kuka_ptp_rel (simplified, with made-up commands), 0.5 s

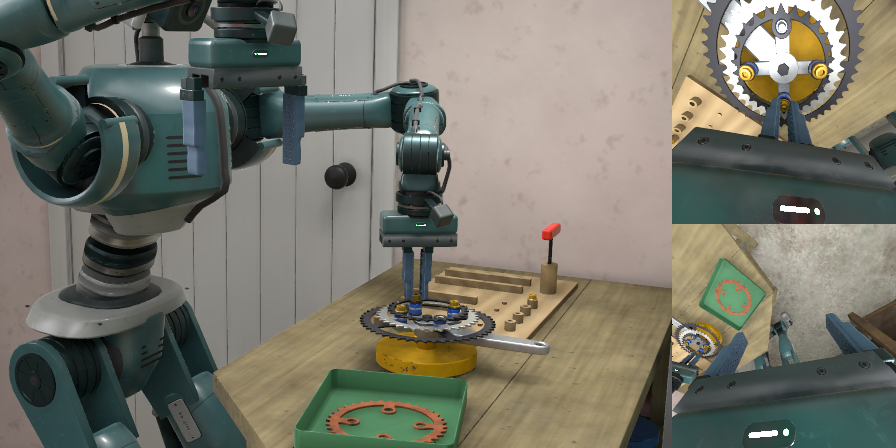R joints 147 57 -129 83 -63 105 -138, 436 -400 1206, 0 1 -100, -39 -92 0, 110. L joints 95 27 -100 99 93 -82 11, 448 80 949, 0 0 -100, -86 -51 0, 12. Torso joints 405. Base. Camera 945 -1261 1339, -42 89 -20, 90 43 1

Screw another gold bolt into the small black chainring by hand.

R: PTP_REL {A1 0.02, A2 0.02, A3 0.00, A4 -0.04, A5 -0.01, A6 0.03, A7 -0.05}
L: PTP_REL {A1 -0.16, A2 -0.24, A3 0.20, A4 -0.48, A5 0.28, A6 -0.46, A7 -56.11}
L: GRIP(0.0)
